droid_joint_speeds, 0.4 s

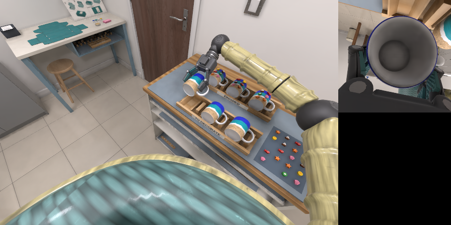R joints 81 7 98 73 135 104 -89, 635 211 972, -81 16 -57, -24 -97 7, 82. Torso joints 597. Base. Camera 114 38 1438, 52 31 -80, 52 -86 0

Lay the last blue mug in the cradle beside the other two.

[-0.15, 0.00, -0.04, -0.05, 0.01, -0.01, -0.10, 0.36, 0.000, 0.000, 0.000, 0.000]
